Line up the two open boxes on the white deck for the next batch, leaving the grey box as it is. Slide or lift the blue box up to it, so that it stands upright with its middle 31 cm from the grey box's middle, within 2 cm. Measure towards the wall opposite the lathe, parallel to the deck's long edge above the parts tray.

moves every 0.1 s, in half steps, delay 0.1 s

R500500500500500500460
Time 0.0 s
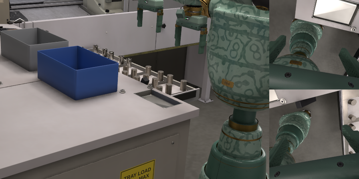C520 R519599715500600501436500577110e524560786 L554600649499600500437500577110e601540594

R485502494500516500460
R463504485500540500460e487496486 L502500501
R442508477500556500482
R429512472500560500500
R423510470499560502500
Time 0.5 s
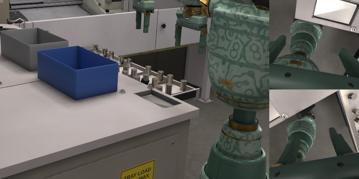C520 R510601711501600501462499593060e521558783 L554601649499600500437500577110e601540594

R421510470499562502500
R422510468499562502500
R422512468499560502500
R419512469499562504500
R421512470497562503500e478490452
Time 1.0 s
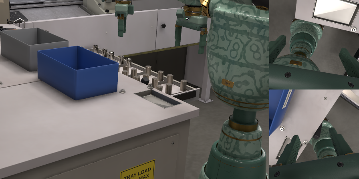C520 R489604703502600501517498598060e515552771 L554601649499600500437500577110e601540594

R421514470497562503500e477494448
R423520470499560502500e478500446
R434526475499560502500e481498449
R453534481499560504500
R474526491499546504500
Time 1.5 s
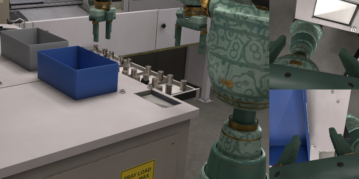C520 R470610695501600501568499574060e509550757 L554601649499600500437500577110e601540594

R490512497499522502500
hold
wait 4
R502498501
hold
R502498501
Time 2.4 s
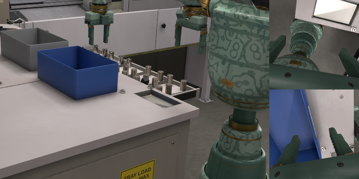C520 R468613695500600500578500563060e508550754 L554601649500600500437500577110e601540594

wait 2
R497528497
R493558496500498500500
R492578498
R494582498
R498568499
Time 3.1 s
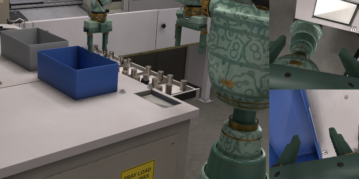C520 R467623694501600501577499563060e507554753 L554601649499600500437500577110e601540594

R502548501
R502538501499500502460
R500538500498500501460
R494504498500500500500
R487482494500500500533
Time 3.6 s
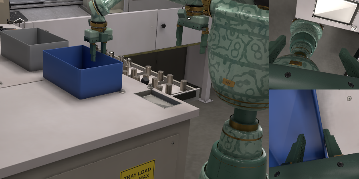C520 R468632695501600502577498563022e506558751 L555600649499600500437499577110e601540594

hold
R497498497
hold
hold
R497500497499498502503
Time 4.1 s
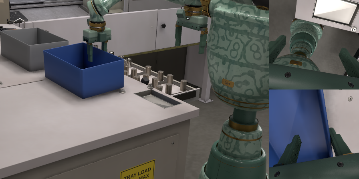C520 R467630694502600502577497563057e506557751 L554600649499600500437500577110e601540594

R502508501498500501500
R512518510497500503500
R528518525497500503500
R538512534495500503500 L502500501
R528506525
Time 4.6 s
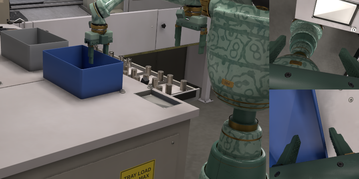C520 R469633696500600501577500564060e506559755 L554601649500600500437500577110e601540594

hold
hold
R501500498502500501460
R502498501500500500460
R502498501500500500460
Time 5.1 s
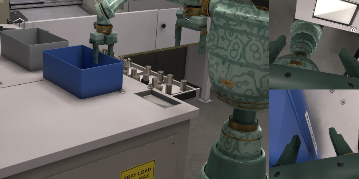C520 R472634699499600499577501563053e508560760 L554601649500600500437500577110e601540594

R502500501500500500478
hold
R500500500
R500498500
R500488500
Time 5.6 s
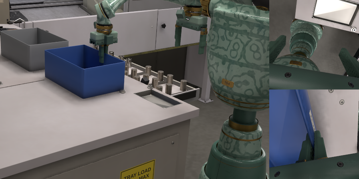C520 R473634699500600500577500563004e508559760 L554601649499600500437500577110e601540594

R500476500
R501462498
R501458498
R501468498
hold
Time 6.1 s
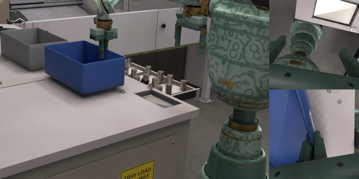C520 R473628699500600500577500563004e509558761 L554601649500600500437500577110e601540594

R500494500
hold
R498494501
R483494510497500503500
R465496519
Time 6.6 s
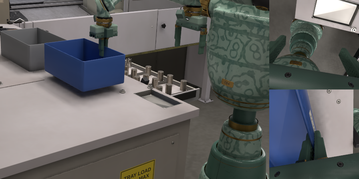C520 R472627700500600500577500564004e509557761 L554601649500600500437500577110e601540594

R450498530
R441502533
R448510531
R459520526
R475520516
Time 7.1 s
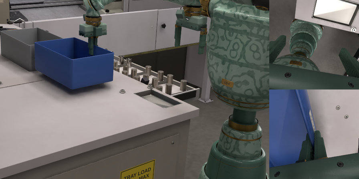C520 R460628707501600499577500564004e508559760 L554601649500600500437500577110e601540594

R490516507
R498512501
R500510500
R500504500
R502500501
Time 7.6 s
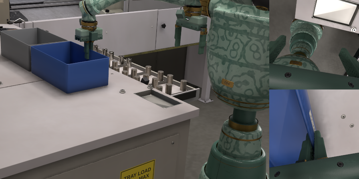C520 R456634709500600500577500564004e507562759 L554601649500600500437500577110e601540594

hold
hold
R502500501500500500540
R502500501500500500540
R500500500500500500540
R500500500500500500515
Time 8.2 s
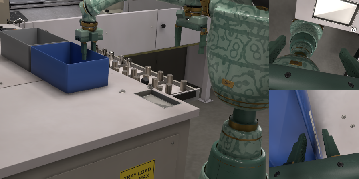C520 R456634709499600500577501564045e507562759 L554601649500600500437500577110e601540594

hold
hold
R502476501e503486503
R502436501e507472506
R504404499e510462509
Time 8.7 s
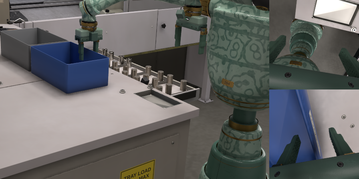C520 R456633709500600500577500564060e507561759 L554601649500600500437500577110e601540594

R512394501
R526394505
R547400509
R549426510
R527466506
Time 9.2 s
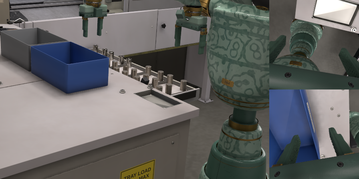C520 R461606710499600499577501564060e511552764 L554601649500600500437500577110e601540594

hold
hold
hold
hold
hold
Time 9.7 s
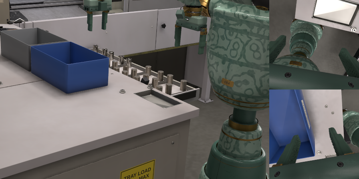C520 R464602711499600500577501564060e512551766 L554601649500600500437500577110e601540594

R502498501
hold
R502498501
hold
hold
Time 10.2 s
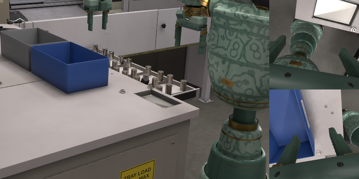C520 R465602711499600500577501564060e512551766 L554601649500600500437500577110e601540594

hold
hold
hold
hold
hold
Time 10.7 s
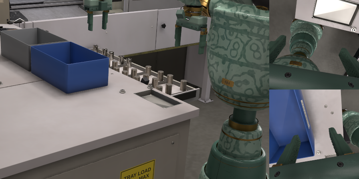C520 R465602711499600500577501564060e512551766 L554601649500600500437500577110e601540594

done
